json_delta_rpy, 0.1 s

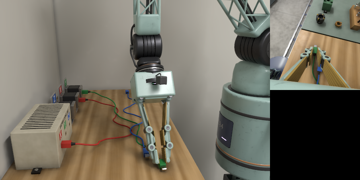R 468 289 30, -6 53 -85, 99 11 0, 17. Base. Camera 598 881 413, -9 -95 -30, -100 9 0

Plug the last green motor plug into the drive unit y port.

{"arm": {"grip": 0.00}}
